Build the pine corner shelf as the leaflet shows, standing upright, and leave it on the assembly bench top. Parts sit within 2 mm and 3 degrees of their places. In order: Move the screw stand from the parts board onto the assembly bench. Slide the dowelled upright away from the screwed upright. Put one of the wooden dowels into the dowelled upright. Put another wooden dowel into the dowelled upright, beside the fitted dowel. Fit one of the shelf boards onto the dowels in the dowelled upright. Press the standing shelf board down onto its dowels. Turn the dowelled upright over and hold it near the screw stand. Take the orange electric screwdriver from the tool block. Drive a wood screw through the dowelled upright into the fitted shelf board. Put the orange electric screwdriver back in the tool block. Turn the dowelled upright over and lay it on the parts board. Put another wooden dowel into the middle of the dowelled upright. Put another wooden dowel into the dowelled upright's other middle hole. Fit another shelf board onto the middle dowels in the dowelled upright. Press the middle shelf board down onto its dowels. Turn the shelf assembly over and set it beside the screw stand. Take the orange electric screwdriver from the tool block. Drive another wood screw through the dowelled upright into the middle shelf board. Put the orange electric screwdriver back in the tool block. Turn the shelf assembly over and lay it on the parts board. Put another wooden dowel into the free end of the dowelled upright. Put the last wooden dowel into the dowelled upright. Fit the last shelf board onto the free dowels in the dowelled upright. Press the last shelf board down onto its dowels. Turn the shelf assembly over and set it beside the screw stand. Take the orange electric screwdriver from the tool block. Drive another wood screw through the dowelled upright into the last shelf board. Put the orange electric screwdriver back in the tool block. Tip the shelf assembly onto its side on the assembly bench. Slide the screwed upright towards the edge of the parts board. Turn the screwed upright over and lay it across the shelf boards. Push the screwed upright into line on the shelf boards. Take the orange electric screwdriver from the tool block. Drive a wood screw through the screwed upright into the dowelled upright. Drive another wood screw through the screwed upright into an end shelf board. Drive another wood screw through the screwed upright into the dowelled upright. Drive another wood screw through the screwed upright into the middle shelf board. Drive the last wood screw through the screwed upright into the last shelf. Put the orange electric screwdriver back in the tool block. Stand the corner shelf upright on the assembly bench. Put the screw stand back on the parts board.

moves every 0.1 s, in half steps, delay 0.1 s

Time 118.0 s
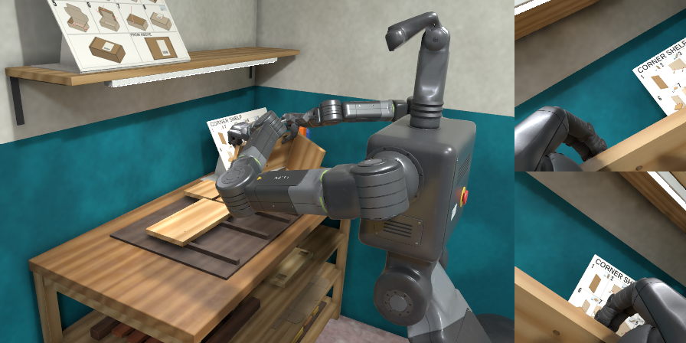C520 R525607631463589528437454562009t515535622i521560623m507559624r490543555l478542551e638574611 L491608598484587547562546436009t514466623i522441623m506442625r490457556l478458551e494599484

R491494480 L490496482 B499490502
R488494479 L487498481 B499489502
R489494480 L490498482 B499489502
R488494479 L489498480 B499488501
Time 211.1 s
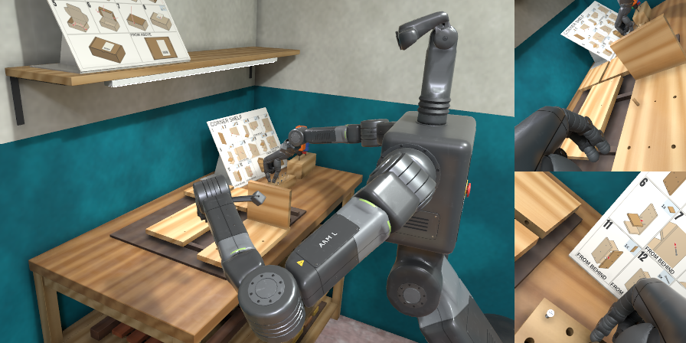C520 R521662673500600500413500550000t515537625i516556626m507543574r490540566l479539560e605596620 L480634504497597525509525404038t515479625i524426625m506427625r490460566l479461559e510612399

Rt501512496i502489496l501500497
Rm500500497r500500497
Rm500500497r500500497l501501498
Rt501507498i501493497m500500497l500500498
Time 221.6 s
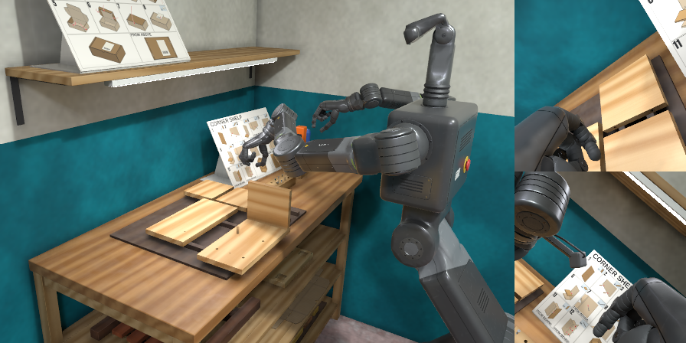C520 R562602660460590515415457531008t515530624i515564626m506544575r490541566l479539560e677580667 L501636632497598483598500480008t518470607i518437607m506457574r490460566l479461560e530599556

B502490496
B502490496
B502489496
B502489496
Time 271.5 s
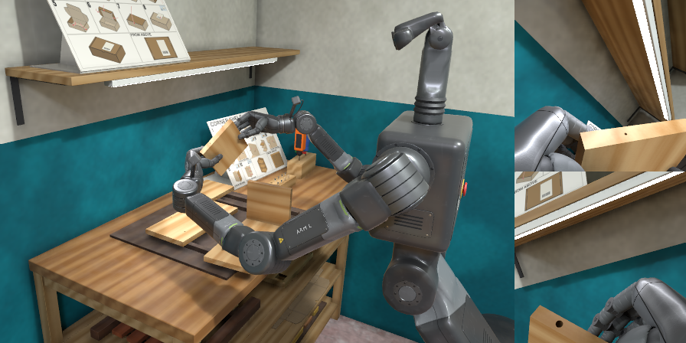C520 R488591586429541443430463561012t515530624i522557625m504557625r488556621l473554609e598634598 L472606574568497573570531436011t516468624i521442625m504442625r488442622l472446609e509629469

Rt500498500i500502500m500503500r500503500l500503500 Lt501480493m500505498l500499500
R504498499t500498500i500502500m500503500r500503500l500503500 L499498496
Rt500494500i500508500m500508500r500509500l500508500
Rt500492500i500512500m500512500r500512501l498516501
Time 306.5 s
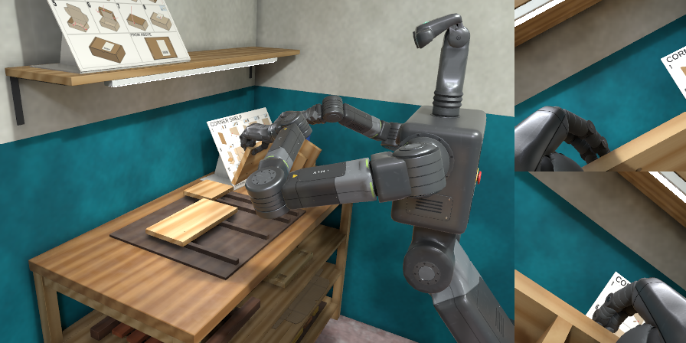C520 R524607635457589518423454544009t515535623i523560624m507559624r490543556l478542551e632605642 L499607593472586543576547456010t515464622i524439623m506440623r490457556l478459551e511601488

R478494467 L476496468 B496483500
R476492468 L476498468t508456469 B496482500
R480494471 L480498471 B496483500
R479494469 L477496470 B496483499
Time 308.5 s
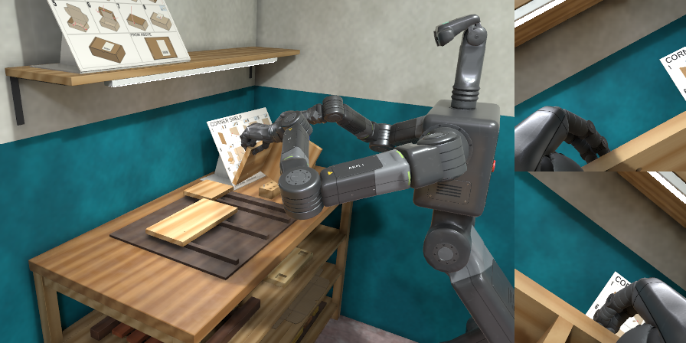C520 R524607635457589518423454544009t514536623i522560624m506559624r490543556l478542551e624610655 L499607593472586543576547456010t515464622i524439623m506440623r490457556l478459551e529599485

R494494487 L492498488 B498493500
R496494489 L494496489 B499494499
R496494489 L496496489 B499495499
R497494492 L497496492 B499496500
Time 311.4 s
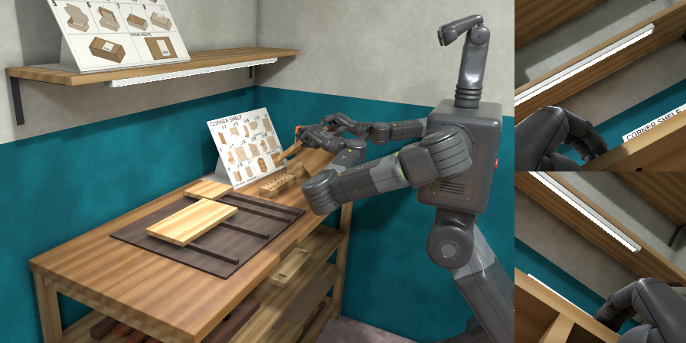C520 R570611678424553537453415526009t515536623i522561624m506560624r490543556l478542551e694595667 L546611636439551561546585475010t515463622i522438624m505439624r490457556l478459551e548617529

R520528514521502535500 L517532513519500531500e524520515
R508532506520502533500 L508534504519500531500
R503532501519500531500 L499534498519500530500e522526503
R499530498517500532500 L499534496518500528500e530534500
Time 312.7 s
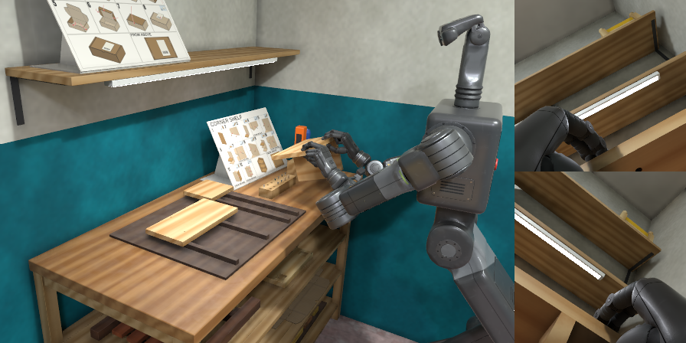C520 R573623682411510545491401504009t514536623i522561624m506560625r490543556l478542551e692620657 L549623640427508568508600496010t515463622i522438624m506439624r490457556l478459551e560629532

R500492494
hold
R501494496
hold
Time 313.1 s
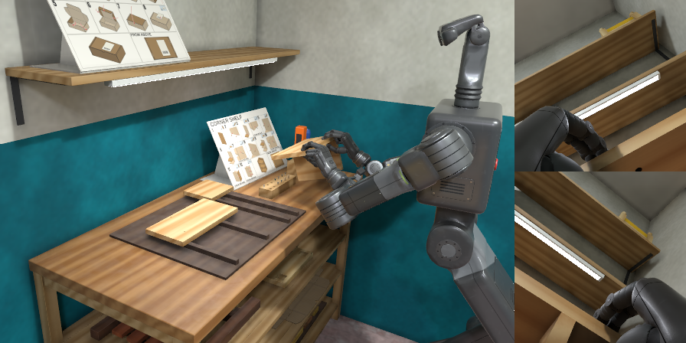C520 R573622681411509545491400504009t514536623i523561624m506560625r490543556l478542551e692620657 L549623640427508568508600497010t515463622i522438624m506439624r490457556l478459551e560629532

Lt507459472i499518492m499525485
R501504497501498502500 L503506497501500502500
R500522500501496502500 L505524496501498502500
R504536499501496504500 L511538494501496502500
R509540495502496506500 L516540492501496504500e537530504
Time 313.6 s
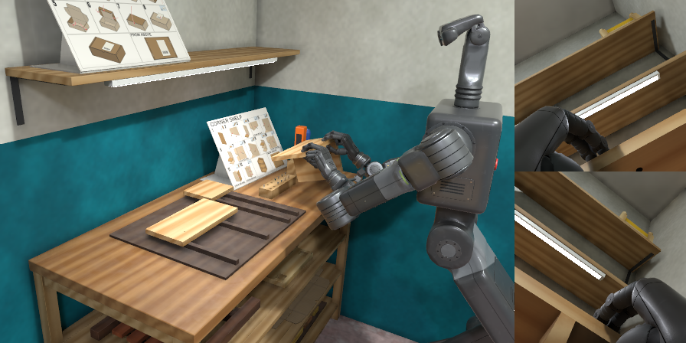C520 R573625682411509544491400504009t514536623i523561624m505560625r490543556l478542551e692620657 L549625640427508567507600497010t515463622i524438624m506439624r490457556l478459551e561630532

R517536488504498507500 L523536488502496506500e537532498
R526528483504498507500 L530532481504498505500
R533524478504500507500 L533528478504500507500
R533526478504500507500t507545470m499471479 L533528480504500507500e531526492
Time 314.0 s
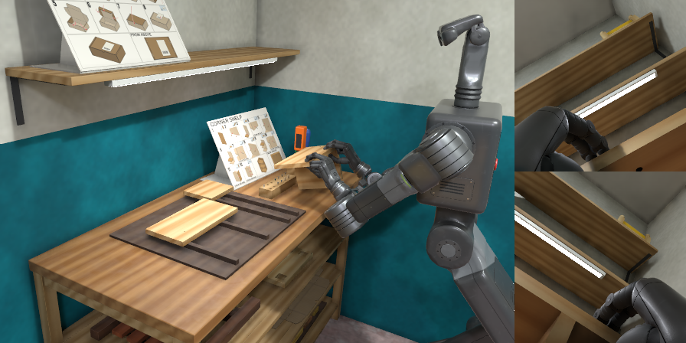C520 R576633680409505542495400502009t514536623i523561624m505560625r490543556l478542551e691623655 L554633638425504565504600498009t515463622i524438624m506439624r490457556l478459551e568635532

R529530480503500508500 L530530481504500505500e535528490
R524530483502500506500 L526528485502500506500
R517524488 L517522488501500504500t506458472i497516493
R504514494500500500500
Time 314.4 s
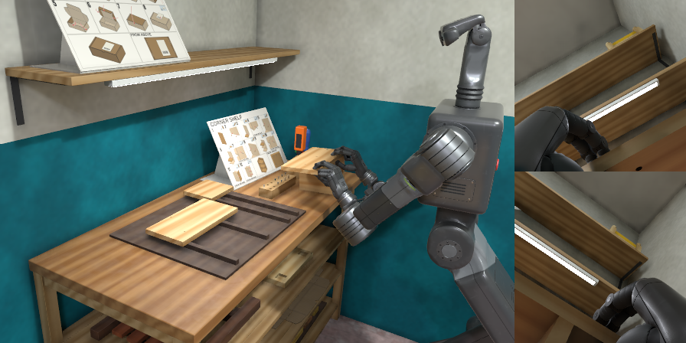C520 R583638676409499542501400499009t514536623i523560624m506560624r490543556l478542551e693625652 L561638634425498566499600501009t515464622i524439623m506440623r490457556l478459551e574640530

hold
Li498515494m499523488
hold
R497498499501500502500
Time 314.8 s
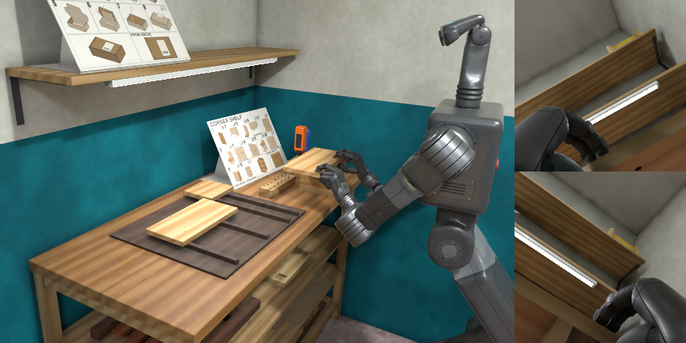C520 R585639675409497542502400498009t514536623i523560624m506560624r490543556l478542551e693626651 L562640633425497566498600502009t515464622i522439623m505440623r490457556l478459551e575641530

hold
hold
R498498501
R498498501
R497496499501500502500
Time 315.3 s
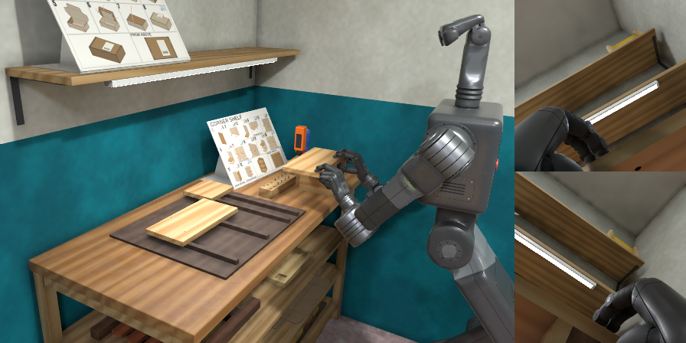C520 R584639675409496542503400497009t514536623i523560624m506560624r490543556l478542551e693626651 L562640633425498566498600501009t515464622i522439623m505440623r490457556l478459551e574641530

hold
hold
hold
R499496498501500502500
hold
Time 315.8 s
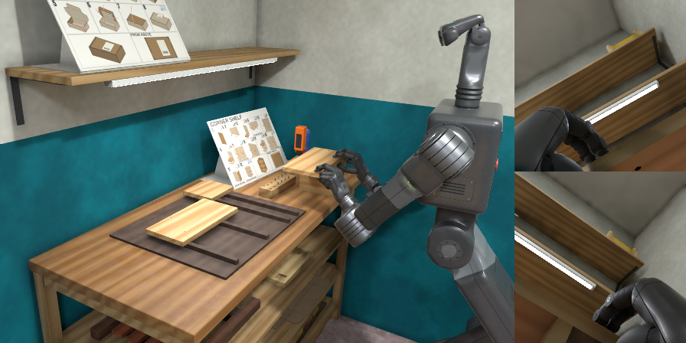C520 R584639675409495542504400497009t514536623i523560624m506560624r490543556l478542551e693627651 L561640633425498566498600501009t514464622i522439623m505440623r490457556l478459551e574641530

hold
hold
R499498498499500498500t507544473i498485493m499474483 Lt506459475i499514495m500521489
R500502500499500496500t502522492i499493498m499487494 Lt502480492i500506498m500510496
R498506501496500493500t500499500i500501500m500499500 L500500500t500501500i499500500m499500500
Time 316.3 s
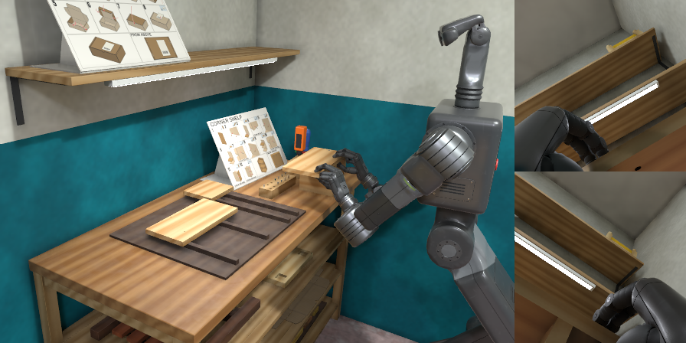C520 R584639675409495542504400497009t514536623i523560624m506560624r490543556l478542551e693627651 L561640633425498566498600501009t515464622i522439623m505440623r490457556l478459551e574641530

R498506501496502493500m500501500 Li499499500m499499500
Rt500499499i500502500m501502500 Lt500501499i500498500m500498500
R497504499499500498500t500499500i500502500m500502500 Lt500501499i500498500m500499500
Rt500497500i500503500m500503500 Lt500503500i500497500m500498500
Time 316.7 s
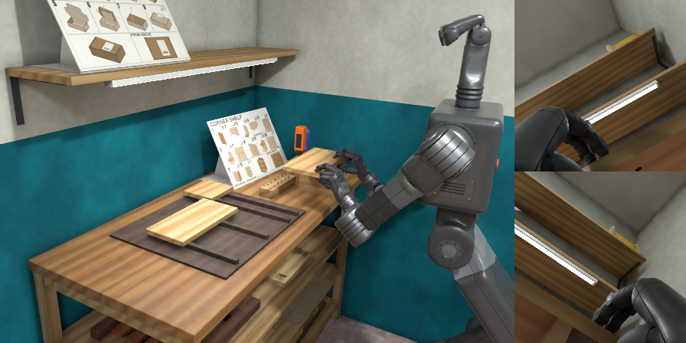C520 R585640675410499543501400499014t514533623i523562624m506562624r490543556l478542551e694626651 L562640633425498566498600501014t514466622i522437623m505438623r490457556l478459551e575641530

Rt501489501i500511501m500510500r500498504l501498503 Li500497500m500498500
Rt501484501i500519500m501517500r500499504l500499503 Li500498500
Rt501481501i501521500m501520500r500498507l500499504 Lm500499499
Rt501484500i501515500l500499502 Li500502500
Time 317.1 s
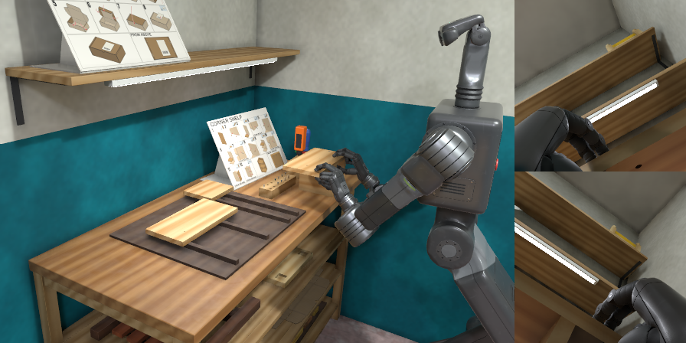C520 R584640675409499542500400499034t514524624i523573625m506572625r490541559l478541553e693626651 L561640633425498566499600501020t514469622i522434623m505435623r490457556l478459551e575641530

Ri500506500m500506500r500500504l501498504 Li500503500m500501500
Rt500495500i500499501m500501501r500500502 Lt500502500i500503500m500500501r500501501l500501501
Rr500500502 Lt500503500m500501501r500501502
Ri500498500r500500502l501500502 Li500501500
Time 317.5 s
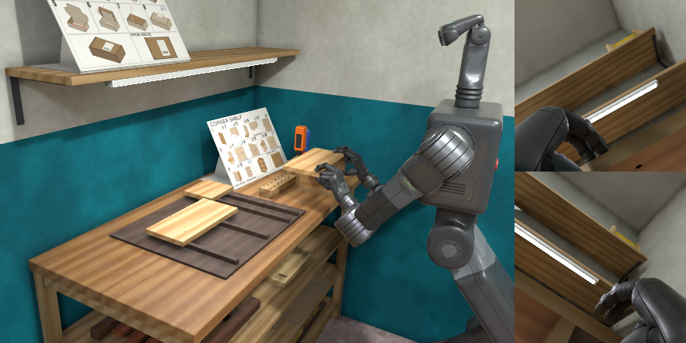C520 R584640675409499542500400499062t515509624i523587625m506586625r490541564l478539557e693626651 L561640633425498566499600501020t514470622i522436623m505435623r490457556l478459551e575641530

Lr500500502l501500502
Rr500500501l500500501 Li501501500r500500501
R500498500
Li500502500
R516498490
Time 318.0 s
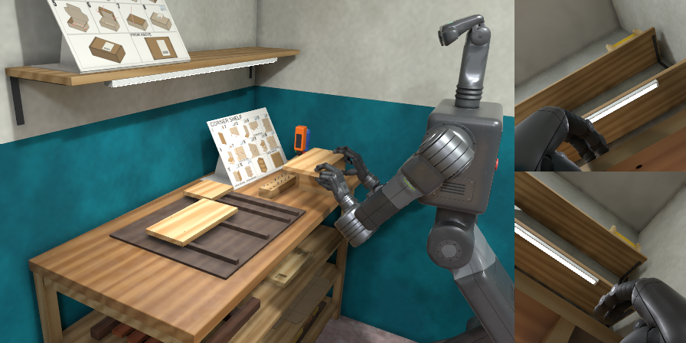C520 R584640675409499542500400499062t515508624i524585625m506585626r490541566l479539559e693626651 L561640633425498566499600501022t514472622i523436624m505435624r490458558l478459553e575641530

R539496478
R561492468 Li500502500
R576484463497502499500 L499498498
R554472473490506489500
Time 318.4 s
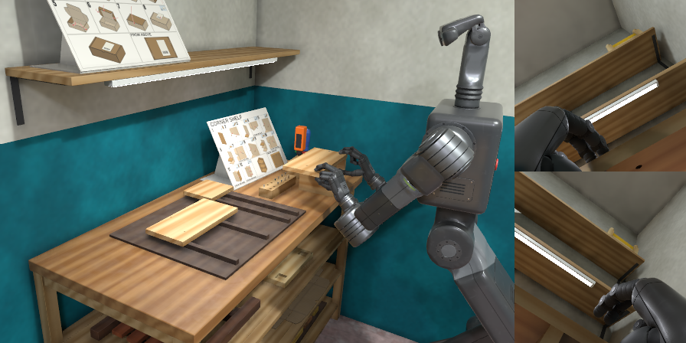C520 R592640672409500542500400499062t515508624i524585625m506585626r490541566l478539559e699622652 L561640633425498566499600501022t514472622i523436624m505435624r490458558l479459554e575641530

R514460493484508478500
R482452508482510472500
R469448515480512471500
R465448516480512471500
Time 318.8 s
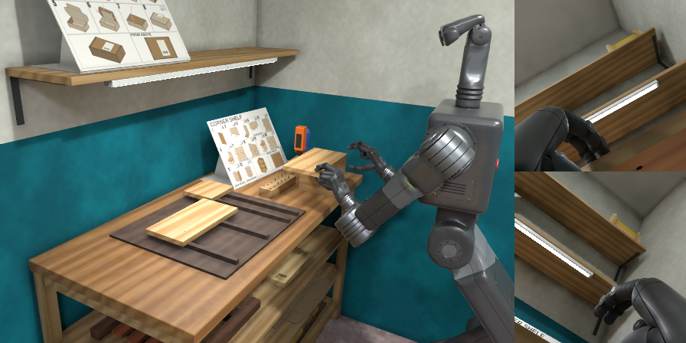C520 R598633670413516546487401509062t515508624i524585625m506585626r490541566l478539559e706606657 L562640633425498566499600501021t514472622i523437624m505435624r490458558l479459554e575641530

R462444517480512471500 Li499502499
R462446517480514471500
R462444519478516472500 L497498499
R462444519478516472500 Li500501499
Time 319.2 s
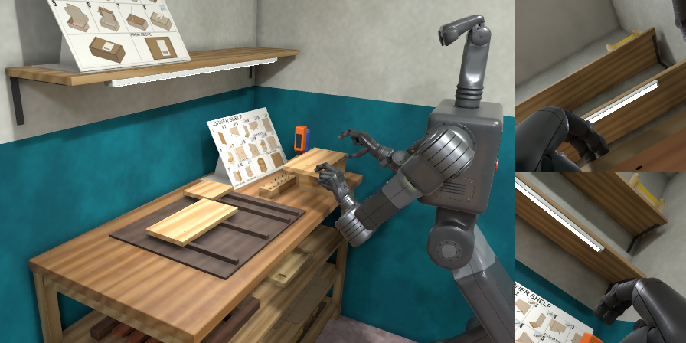C520 R591623674423540550469409526062t515508624i524585625m506585626r490541566l478539559e702592664 L562640633425498566499600501021t514472622i522437624m505435624r490458558l479459554e575641530

R460444520478514472500
R463450521478514472500
R465454522476512472500
R464460525475508470500 Li500501500
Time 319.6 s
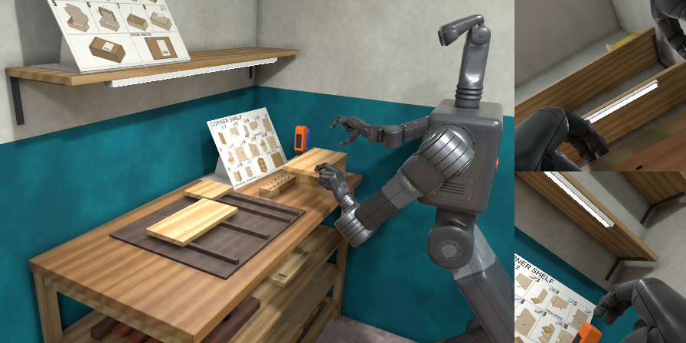C520 R584613679439562549455422544062t515508624i524585625m506585626r490541566l478539559e699588666 L561640633425498566499600501021t514472622i523437623m505435624r490458558l479459554e574641530

R462468532477504470500
R458474544478500467500
R454482556480494467500 Li500501500
R451492567481488469500
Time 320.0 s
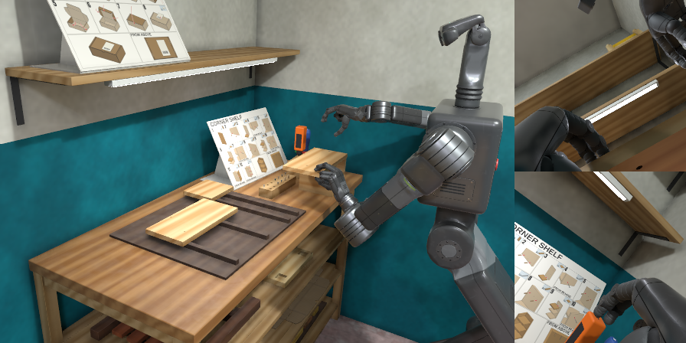C520 R577607685457581538442442557062t515508624i524585625m506585626r490541566l478539559e688597669 L561640633424498566499600501021t514472622i523437623m505435624r490458558l478459554e574641530

R450502576482484472500 L499498498
R453506579482484472500
R454506577482484472500
R457506572482484472500
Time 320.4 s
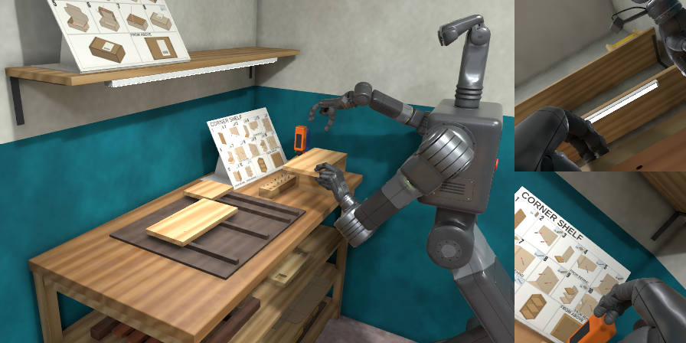C520 R567607700473594522426465557062t515508624i524585625m506585626r490541566l478539559e671600671 L561640633424498566499600501021t514472622i523437624m505435624r490458558l479459554e574641530

R458506569480484473500
R461506566483486474500
R463506565486486477500
R468506560490488482500
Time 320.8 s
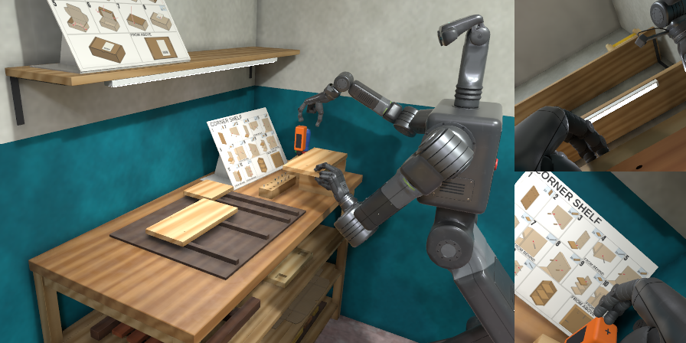C520 R559609715490599506415489551062t515508624i524585625m506585626r490541566l478539559e649596672 L561640633424498566499600501021t514472622i523437624m505435624r490458558l479459554e574641530

R471506552492490488500
R482504534498494494500
R494502515501498497500
hold
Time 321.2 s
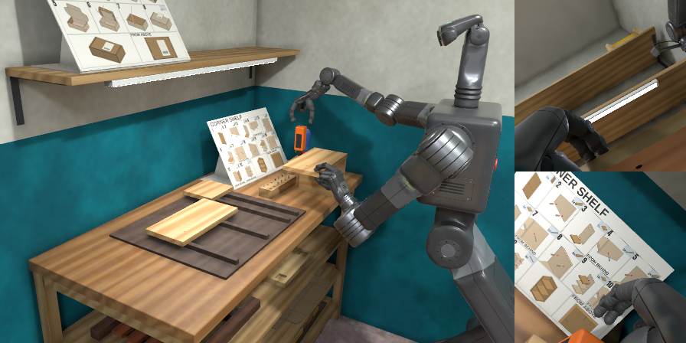C520 R552610725499600498410500544062t515508624i524585625m506585626r490541566l478539559e631585668 L561640633424498566499600501021t514472622i523437624m505435624r490458558l479459554e574641530

hold
hold
hold
hold
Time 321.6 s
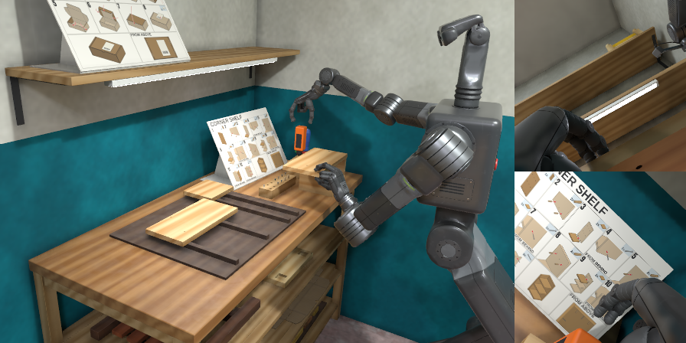C520 R553611726500600499410500544062t515508624i524585625m506585626r490541566l478539559e630584668 L561640633425498566499600501021t514472622i523437624m505435624r490458558l479459554e574641530

R501500497
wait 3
Ri500501500
Rt500498501i500504501m500502500r500499501
Rt500491501i499511501m499507500r500497514l501498506 Li499501500
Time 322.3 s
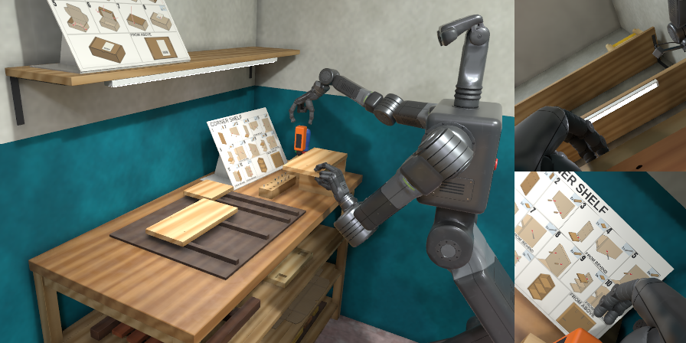C520 R553611726500600499410500544062t515508624i524585625m506585626r490541566l478539559e630585668 L561640633425498566499600501021t514472622i523437624m505435624r490458558l479459554e574641530

Rt500485500i498516500m498515501r498514543l501502529
Rt500483498i498515498m498518500r497545553l497528547
Ri498509498m498514499r498568538l492557539
Rm499507499r500549514l493558516 Li500501500
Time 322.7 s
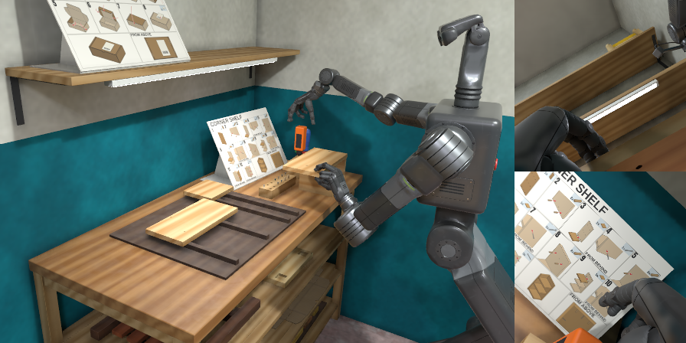C520 R553611726500600499410500544096t515491624i522603625m505602626r487564617l477550600e630585668 L561640633425498566499600501021t514472622i522437624m505435624r490458558l478459554e574641530

Rr500527500l496540496
Rr500509499l499518493 Li501501500
R502502495t501502501i500497501m500497500r500498499l500497502
R502522495502500499500t500508502i500491501m500491500r500490499l501494503
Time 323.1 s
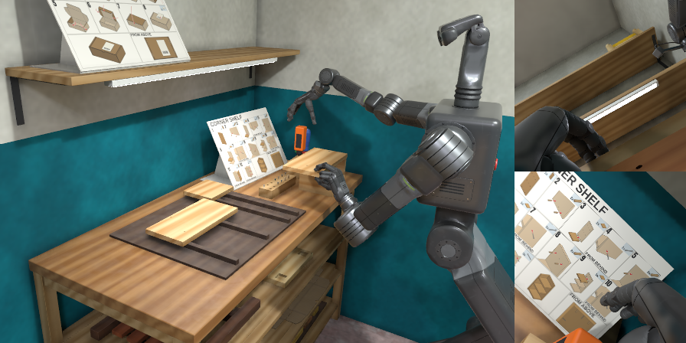C520 R553611726500600499410500544096t515488623i521604625m504606625r487605622l472602603e630585668 L561640633425498566499600501021t514472622i523437624m505435624r490458558l479459554e574641530

R501544497t500511501i500489500m500488500r500489499
R501560497502500499500t500512501i500491500m500489500r500496500l500498501 Li500501499
R501562497t501507501i500501500m500501500l500501500
R503564497t501496499i500499500m500499500r500498500l500498501
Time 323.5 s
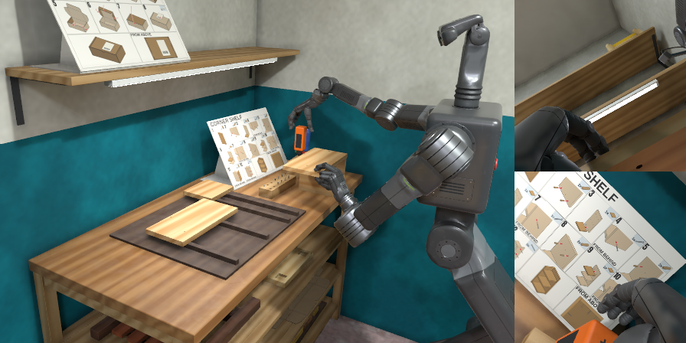C520 R553621726500600500410500544077t515501626i521592626m504594625r488595621l472595607e632590668 L561640633425498566499600501021t514472622i523437624m505435624r490458558l478459554e574641530

R501560497t500496498m500497500r500497500
R501552497t500499499m500495500
R501540496
R501522496t500504500
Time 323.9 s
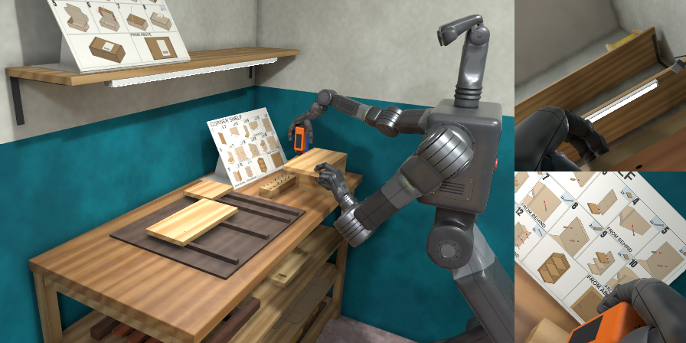C520 R553634726500600500410500544078t515499625i521592626m504592626r488592621l472593608e633596667 L561640633425498566499600501021t514472622i523437624m505435624r490458558l479459554e574641530

Rt500509501i500495500m500497500
Rt500520500i500489500m500494499
Rt500502500i500499500m500499500 Li499501500
Ri501500500m500498500r500497500l500497501
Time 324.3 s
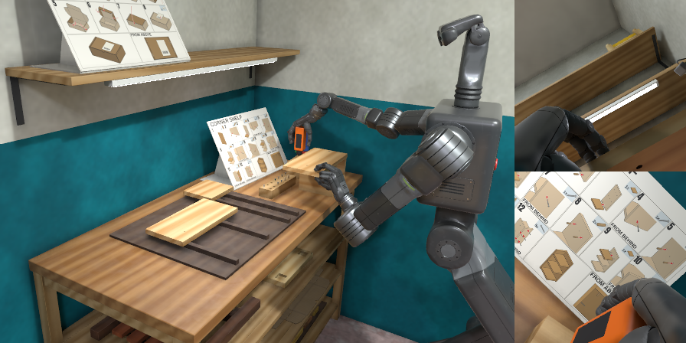C520 R553636726500600500410500544059t515512625i521584626m504587625r488592622l472593608e633598666 L561640633425498566499600501021t514472622i523437624m505435624r490458558l479459554e574641530

Rt500497499i500497500m500495500r500495500l500495501
Rt500501499i500496500m500495500r500495500l500496501
Ri500496500m500495500r500495500l500494500
Rt500504500i500495500m500495500r500495500l500494500
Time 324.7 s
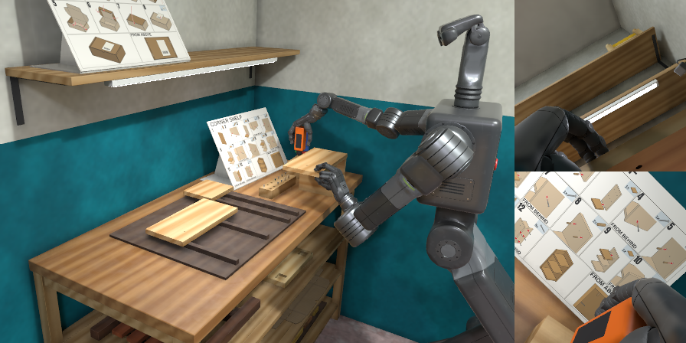C520 R553636726500600500410500544059t515509624i521583626m504584625r488587622l472588609e633598666 L561640633425498566499600501021t514472622i522437624m505435624r490458558l479459554e574641530

Rt500505500m500495500r500495500
Ri500495500m500495500r500495500l500494500
Rt500504500i500495500m500495500r500495500l500494500 Li501501500
Rt500504500i500494500m500495500r500495500l500494500
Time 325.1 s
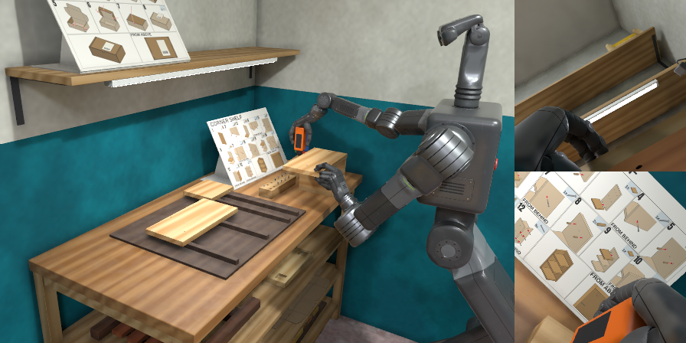C520 R553636726500600500410500544049t515513624i521578626m504578625r488581622l472580609e633598666 L561640633425498566499600501021t514472622i522437624m505435624r490458558l479459554e574641530

Rt500504500i500494500m500495500r500495500l500494500
Rt500504500i500499500m500498500r500495500l500494500
Rt500505499i500496499r500492500
Rt501515498i500490498m500496499
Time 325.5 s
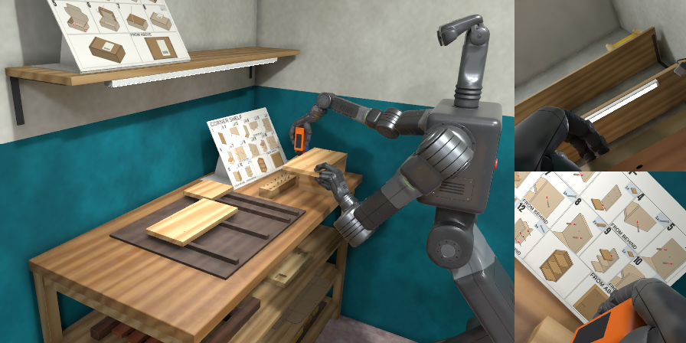C520 R553636726500600500410500544042t515518624i521575626m504574626r488575622l472573609e633598666 L561640633425498566499600501021t514472622i523436624m505435624r490458558l478459554e574641530

Rt502524494i500484496m500492497
R503496497t502523494i499483496m500491497r500496499 Li499502499
Rt502525493i499481495m500489497r500495499l500497500
hold
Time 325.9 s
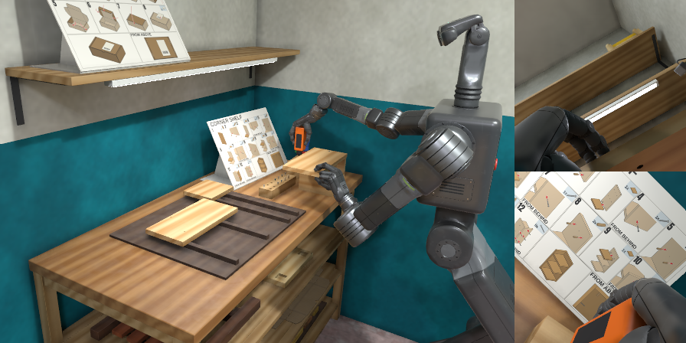C520 R553636726500600500410500544036t516522624i521573625m504573625r488571622l472571609e634598666 L561640633425498566499600501021t514472622i523437624m505435624r490458558l479459554e574641530

Rt501524493
Li500501500
hold
hold
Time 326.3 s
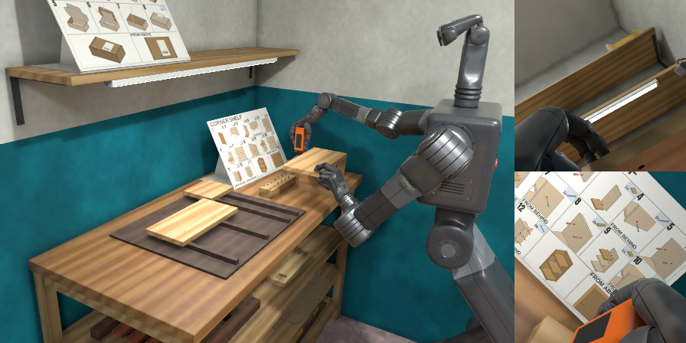C520 R553636726500600500410500544036t516522624i521573625m504573625r487570622l472569609e634598666 L561640633425498566499600501021t514472622i523437624m505435624r490458558l479459554e574641530

hold
R503494497
hold
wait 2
R502468495
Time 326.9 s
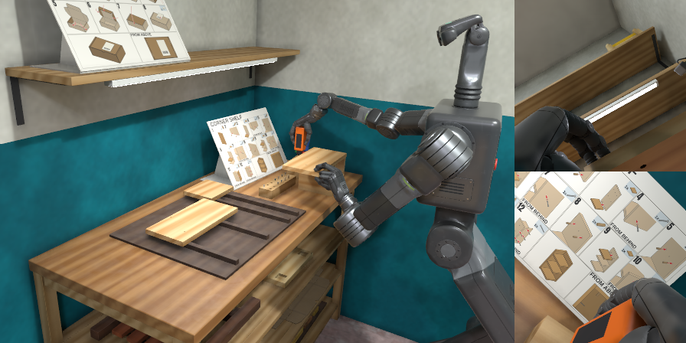C520 R553636726500600500410500544036t516522624i521573625m504573625r487570622l472569609e634598667 L561640633425498566499600501021t514472622i523437624m505435624r490458558l479459554e574641530

R502438495
R501408496t500524493
R499394492
R493392479
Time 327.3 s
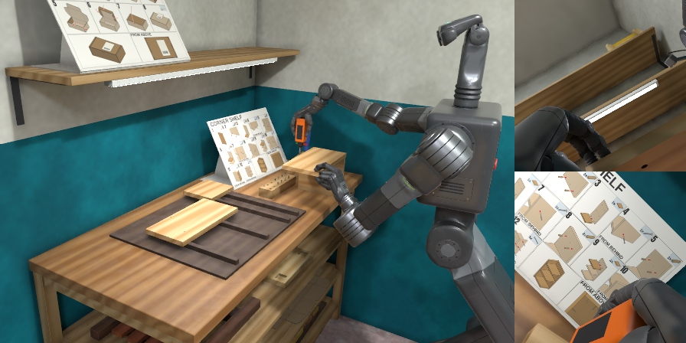C520 R553623726500600500410500544036t516522624i521573625m504573625r487570622l472569609e634594667 L561640633425498566499600501021t514472622i523437624m505435624r490458558l478459554e574641530

R484400461499496498500e490456501
R474424435e494476500
R465448417500496500500e497496497
R458466402501494502500e494510494
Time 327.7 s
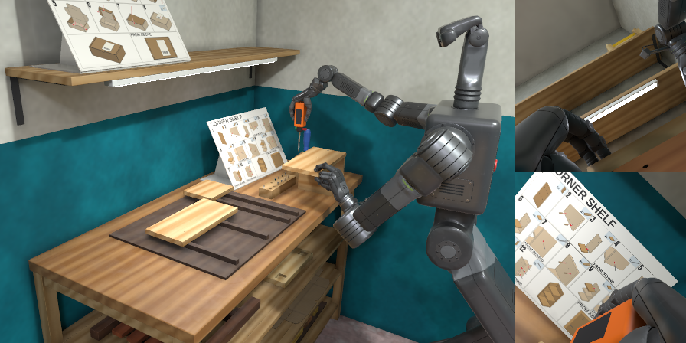C520 R549606716501600500410501543036t516521624i520572625m504573625r487569622l472569609e632586668 L561640633425498566499600501021t514472622i523437624m505435624r490458558l479459554e574642530

R459480398500494500500
R458494396499494498500
R456500397500494500500t499525493r501496499 Li500501499
R457516400498494501500
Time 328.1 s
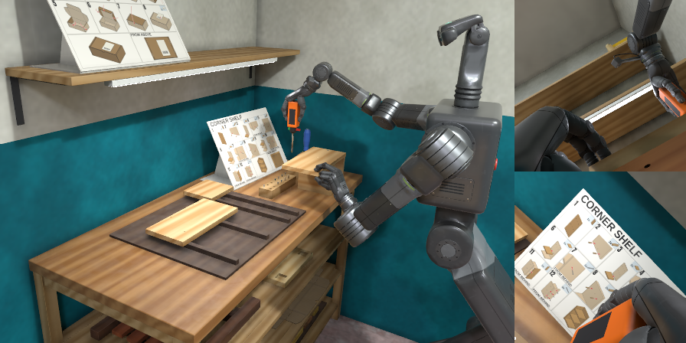C520 R540603696501600500408500539036t516521624i520572625m504573625r487569622l472569609e629589666 L561640633425498566499600501021t514472622i523437624m505435624r490458558l478459554e574641530

R459526404
R466542421500496500500 Li500501500
R475554439500494500500
R488556466
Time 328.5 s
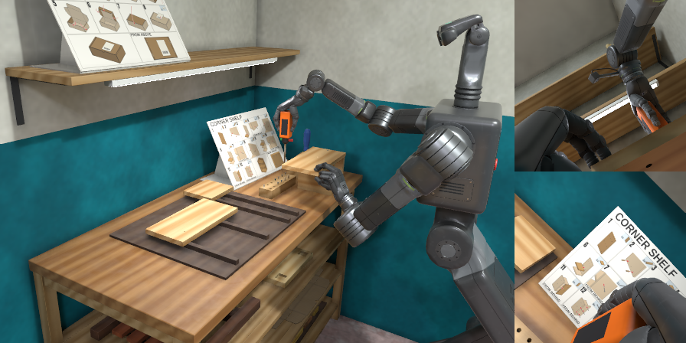C520 R532611678500600500407500536036t515521624i521572625m504573625r488570622l472569609e625595663 L561640633425498566499600501021t514472622i523437623m505435624r490458558l478459554e574641530

R497548486
R501526497
hold
hold
